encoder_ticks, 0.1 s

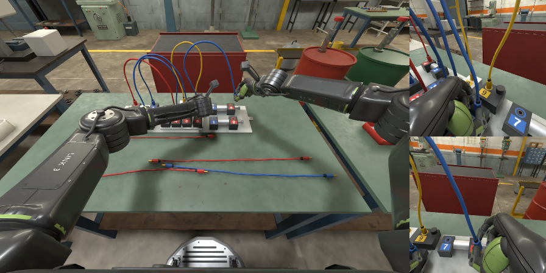R joints 96 36 -106 79 -117 34 -92, 680 -135 133, 20 50 -84, 96 -26 7, 3, tips 18 33 107, 20 58 108, 7 45 62, -10 44 55, -22 42 50. L joints 80 7 -96 63 31 -73 137, 691 31 52, 49 -27 -83, -57 -82 -7, 2, tips 20 -34 107, 18 -59 107, 7 -44 66, -10 -41 59, -22 -41 53. Torso joints 411. Base. Head 0 49. Camera 102 -1 527, 66 0 -75, 0 -100 0
3137,2461,838,2949,721,2435,996,3,18,33,107,20,58,108,7,45,62,-10,44,55,-22,42,50,2954,2128,951,2766,2398,1215,3603,2,20,-34,107,18,-59,107,7,-44,66,-10,-41,59,-22,-41,53,411,0,0,2048,2049,2602

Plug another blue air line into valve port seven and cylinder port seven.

3138,2461,838,2950,720,2436,997,0,19,42,102,20,50,104,7,45,62,-10,43,55,-21,42,51,2952,2130,952,2767,2397,1216,3606,10,17,-29,107,17,-66,108,7,-43,71,-10,-41,63,-21,-39,59,411,0,0,2048,2049,2602
